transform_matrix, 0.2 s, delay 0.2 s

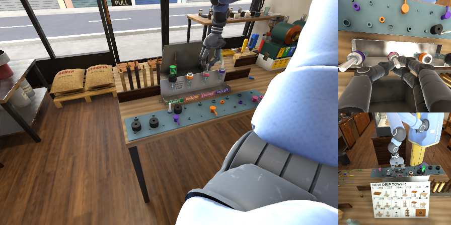R 567 -832 981, 1 16 -99, 42 89 14, 0, tips 0 -11 175, 15 17 179, -15 6 175. Base. Camera 114 -68 1373, 54 -52 -66, -70 -71 0
matrix: -0.906 0.423 0.007 0.567 0.419 0.895 0.156 -0.832 0.060 0.144 -0.988 0.981; gripper: 0.000; thumb: 0.000 -0.011 0.175; index: 0.015 0.017 0.179; middle: -0.015 0.006 0.175
base: 0.000 0.000 0.000

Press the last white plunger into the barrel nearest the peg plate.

matrix: -0.906 0.423 0.007 0.567 0.419 0.895 0.155 -0.832 0.059 0.143 -0.988 0.982; gripper: 0.019; thumb: 0.000 -0.020 0.176; index: 0.015 0.021 0.178; middle: -0.015 0.019 0.177
